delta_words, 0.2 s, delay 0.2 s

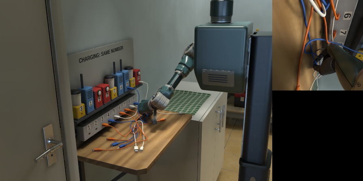R 44 612 1532, 23 65 73, -95 -2 31, 0, tips 14 36 124, 16 57 126, 7 44 66, -10 40 58, -21 40 53. Base. Camera 625, -1 29 96, 100 3 0

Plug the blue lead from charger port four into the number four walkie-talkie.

R right 25 up 7 near 12 ccw 9t501512496i502488496m500500498r500501499l500501499 B500500500
